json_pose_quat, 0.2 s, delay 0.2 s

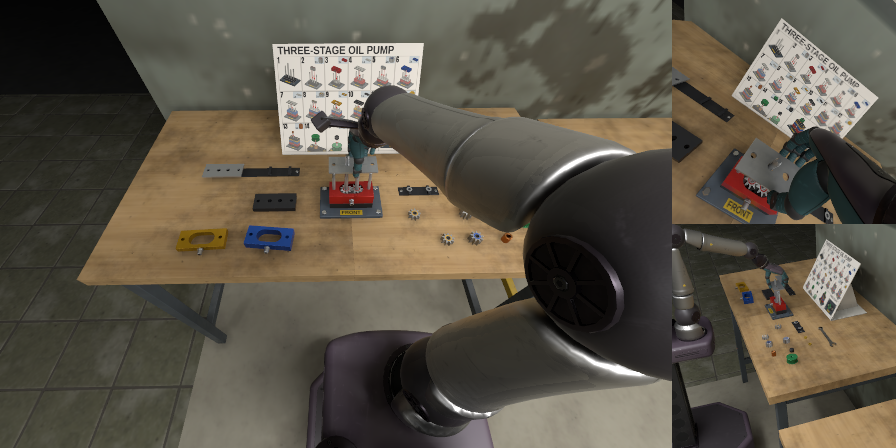R 504 119 149, 1 7 -100, 100 6 1, 48, tips 14 15 124, 21 79 125, 4 79 126, -13 79 122, -27 75 109. Camera 14 155 594, 57 1 -82, 2 -100 0
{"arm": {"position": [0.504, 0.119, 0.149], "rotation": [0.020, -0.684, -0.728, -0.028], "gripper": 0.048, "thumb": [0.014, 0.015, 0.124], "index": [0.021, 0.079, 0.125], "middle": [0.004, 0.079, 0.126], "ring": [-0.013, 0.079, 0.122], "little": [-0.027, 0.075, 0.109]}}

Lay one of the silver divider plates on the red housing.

{"arm": {"position": [0.504, 0.119, 0.141], "rotation": [0.017, -0.684, -0.728, -0.025], "gripper": 0.033, "thumb": [0.016, 0.045, 0.117], "index": [0.021, 0.064, 0.123], "middle": [0.004, 0.068, 0.124], "ring": [-0.013, 0.074, 0.121]}}
